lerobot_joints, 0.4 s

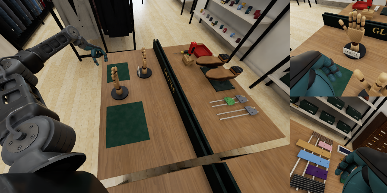R joints 37 106 -28 131 -110 78 -103, 422 -458 1105, 0 1 -100, 76 -65 0, 56, tips 15 11 124, 24 82 125, 6 82 125, -10 41 66. L joints 93 105 -97 67 117 -68 -11, 336 752 1005, -4 -44 -90, -90 -38 22, 62, tips 15 -8 125, 24 -86 126, 6 -85 125, -10 -40 66. Torso joints 352. Base. Head 53 56. Camera 203 57 1504, 34 45 -83, 80 -60 0
{"right_j1.pos": 36.6, "right_j2.pos": 105.6, "right_j3.pos": -28.4, "right_j4.pos": 130.6, "right_j5.pos": -110.1, "right_j6.pos": 78.1, "right_j7.pos": -102.9, "right_grip.pos": 58, "right_thumb_x.pos": 15.3, "right_thumb_y.pos": 11.3, "right_thumb_z.pos": 124.5, "right_index_x.pos": 24.2, "right_index_y.pos": 81.7, "right_index_z.pos": 125.5, "right_middle_x.pos": 6.3, "right_middle_y.pos": 82.0, "right_middle_z.pos": 125.3, "right_ring_x.pos": -9.9, "right_ring_y.pos": 40.6, "right_ring_z.pos": 65.9, "left_j1.pos": 93.5, "left_j2.pos": 105.0, "left_j3.pos": -96.6, "left_j4.pos": 66.7, "left_j5.pos": 117.1, "left_j6.pos": -68.1, "left_j7.pos": -11.4, "left_grip.pos": 65, "left_thumb_x.pos": 14.9, "left_thumb_y.pos": -8.4, "left_thumb_z.pos": 124.6, "left_index_x.pos": 23.9, "left_index_y.pos": -85.6, "left_index_z.pos": 125.6, "left_middle_x.pos": 6.2, "left_middle_y.pos": -85.3, "left_middle_z.pos": 125.5, "left_ring_x.pos": -9.8, "left_ring_y.pos": -39.9, "left_ring_z.pos": 66.1, "t1.pos": 351.5, "forward.pos": 0.0, "left.pos": 0.0, "turn_left.pos": 0.0, "pan.pos": 53.1, "tilt.pos": 56.1}

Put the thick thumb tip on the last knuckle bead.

{"right_j1.pos": 36.4, "right_j2.pos": 105.4, "right_j3.pos": -28.4, "right_j4.pos": 130.6, "right_j5.pos": -110.3, "right_j6.pos": 78.2, "right_j7.pos": -102.9, "right_grip.pos": 58, "right_thumb_x.pos": 15.2, "right_thumb_y.pos": 11.4, "right_thumb_z.pos": 124.5, "right_index_x.pos": 24.2, "right_index_y.pos": 81.7, "right_index_z.pos": 125.5, "right_middle_x.pos": 6.3, "right_middle_y.pos": 82.0, "right_middle_z.pos": 125.2, "right_ring_x.pos": -9.9, "right_ring_y.pos": 40.6, "right_ring_z.pos": 66.0, "left_j1.pos": 98.5, "left_j2.pos": 118.4, "left_j3.pos": -99.7, "left_j4.pos": 73.4, "left_j5.pos": 126.0, "left_j6.pos": -65.9, "left_j7.pos": -29.0, "left_grip.pos": 65, "left_thumb_x.pos": 14.5, "left_thumb_y.pos": -8.4, "left_thumb_z.pos": 125.0, "left_index_x.pos": 23.9, "left_index_y.pos": -85.8, "left_index_z.pos": 125.6, "left_middle_x.pos": 6.2, "left_middle_y.pos": -85.2, "left_middle_z.pos": 125.4, "left_ring_x.pos": -9.8, "left_ring_y.pos": -39.9, "left_ring_z.pos": 66.2, "t1.pos": 351.2, "forward.pos": 0.0, "left.pos": 0.0, "turn_left.pos": 0.0, "pan.pos": 53.0, "tilt.pos": 56.1}
